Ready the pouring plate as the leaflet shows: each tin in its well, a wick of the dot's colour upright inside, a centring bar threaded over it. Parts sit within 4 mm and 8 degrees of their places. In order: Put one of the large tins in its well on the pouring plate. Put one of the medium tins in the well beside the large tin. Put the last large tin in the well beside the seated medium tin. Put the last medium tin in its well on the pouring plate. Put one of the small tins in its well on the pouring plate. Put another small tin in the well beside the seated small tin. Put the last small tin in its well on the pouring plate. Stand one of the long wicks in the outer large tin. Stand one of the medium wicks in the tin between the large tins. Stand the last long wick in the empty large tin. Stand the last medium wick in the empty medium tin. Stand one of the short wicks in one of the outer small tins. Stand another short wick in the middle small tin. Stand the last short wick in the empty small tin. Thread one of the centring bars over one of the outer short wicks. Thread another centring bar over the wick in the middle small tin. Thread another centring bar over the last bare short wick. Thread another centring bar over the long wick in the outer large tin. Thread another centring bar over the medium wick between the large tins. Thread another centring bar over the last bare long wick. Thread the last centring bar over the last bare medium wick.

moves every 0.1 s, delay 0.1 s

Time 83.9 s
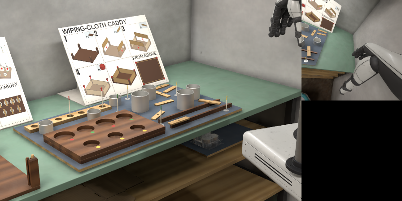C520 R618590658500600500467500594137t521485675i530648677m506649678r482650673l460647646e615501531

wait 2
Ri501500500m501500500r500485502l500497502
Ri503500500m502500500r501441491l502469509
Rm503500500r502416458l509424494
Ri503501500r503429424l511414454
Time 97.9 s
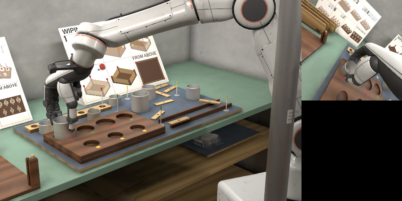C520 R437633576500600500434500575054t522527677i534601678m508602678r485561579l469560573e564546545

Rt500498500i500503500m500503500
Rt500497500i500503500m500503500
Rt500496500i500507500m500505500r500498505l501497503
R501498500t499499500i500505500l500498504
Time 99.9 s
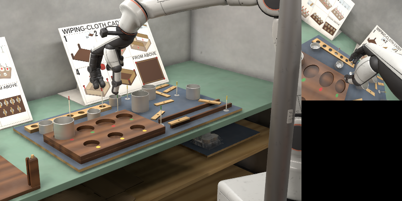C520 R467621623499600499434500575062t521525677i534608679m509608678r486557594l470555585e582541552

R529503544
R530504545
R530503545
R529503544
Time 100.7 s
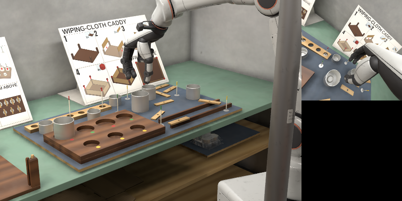C520 R492625662500600499434500575062t521525677i534608679m509608678r486557594l470555585e583543563

R516512523
R508513511
R503511502
R502506500
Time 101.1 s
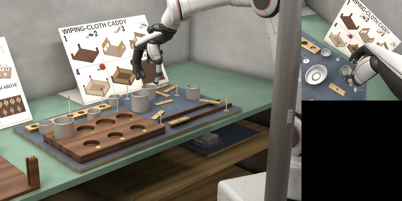C520 R498630673500600499434500575062t521525677i534608679m509608678r486557594l470555585e583544569

R501502499
hold
hold
hold
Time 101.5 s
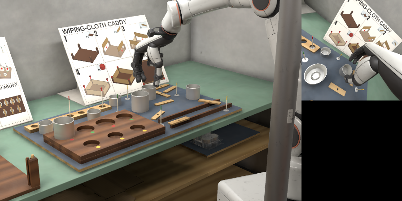C520 R499632673500600500434500575062t521525677i534608679m509608678r486557594l470555585e582544569

R501498499
hold
R501498498
hold
R501498499
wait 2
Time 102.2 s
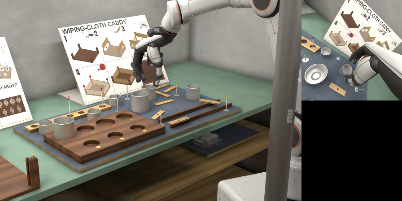C520 R499632673500600500434500575062t521525677i534608679m509608678r486557594l470555585e583544569

R501506499
R501513499
R501517499
R501514499t500503500i500495500m500497500
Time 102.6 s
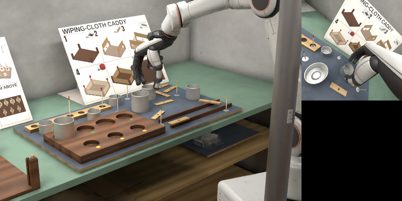C520 R499635673500600500434500575062t521525677i534608679m509608678r486557594l470555585e582545569

R501510499t500505500i500493500m500495500
R501505500t500506500i500493500m500495500
Rt500505500i500493500m500495500
Rt500505500i500493500m500495500
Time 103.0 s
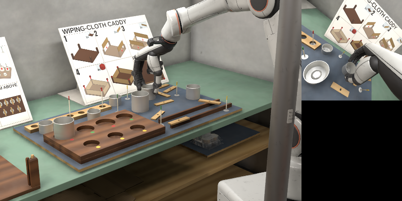C520 R498640673500600500434500575051t521530677i534601679m509603678r486557594l470555585e581545570

Rt500505500i500493500m500495500
Rt500500499i500499499m500495500
R501499499m500495500
Rt501506499i499495499m500499500l500500499
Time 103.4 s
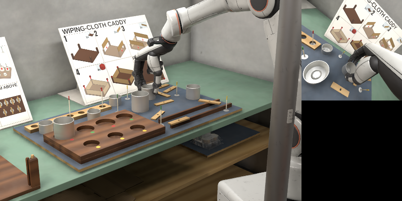C520 R499640673500600500434500575046t521530677i534597679m509597678r486557594l470555585e581545570

R501495499t501512499i499493499m500499499r500501497l500501497
R501490499t501515498i499492499m500498498r500500496l501501496
R501481499i499492498m500496498r500500496l502501496
R500471497t501512498r500500496l501501496
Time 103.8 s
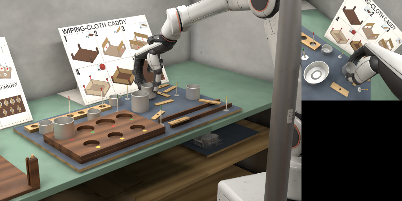C520 R499637673500600500434500575044t521532677i534597679m509598678r486557590l470556581e582545570

R496460491i499491498r500501496
R491456482r500501496l500501497
R485462470r500501496l500501497
R480474461
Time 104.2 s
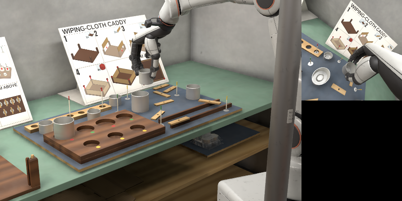C520 R496621667499600500434499575044t521532677i535596678m509597678r486558586l470557577e584543565

R476488456t502512498r500501496l500501497
R475498453
R474503451r500501497l500501497
R475503452
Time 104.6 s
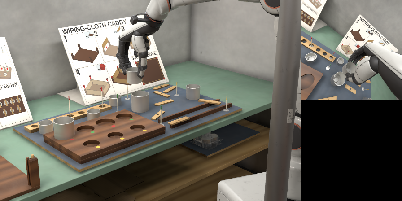C520 R485617648500600501434499575044t521532677i535596678m509597678r486559582l469559574e586541557

R475503452r499502498
R475504452
R475504453
R475504452
